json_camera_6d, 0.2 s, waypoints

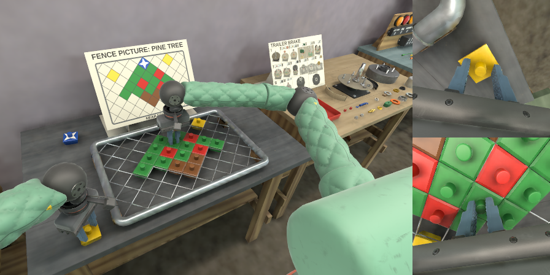R -125 11 971, -6 75 65, -88 27 -39, 16. L -329 257 697, -7 75 65, -23 63 -75, 36. Base. Camera 710, 7 -76 -65
{"right": {"position": [-0.125, 0.011, 0.971], "rotation": [0.472, 0.600, -0.646, -0.879, 0.268, -0.394], "gripper": 0.016}, "left": {"position": [-0.329, 0.257, 0.697], "rotation": [0.972, 0.196, -0.130, -0.226, 0.626, -0.746], "gripper": 0.036}, "base": [0.000, 0.000, 0.000]}

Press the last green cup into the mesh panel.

{"right": {"position": [-0.126, 0.010, 0.969], "rotation": [0.474, 0.599, -0.646, -0.878, 0.267, -0.397], "gripper": 0.036}, "left": {"position": [-0.329, 0.257, 0.697], "rotation": [0.968, 0.209, -0.142, -0.244, 0.624, -0.743], "gripper": 0.000}, "base": [0.000, 0.000, 0.001]}
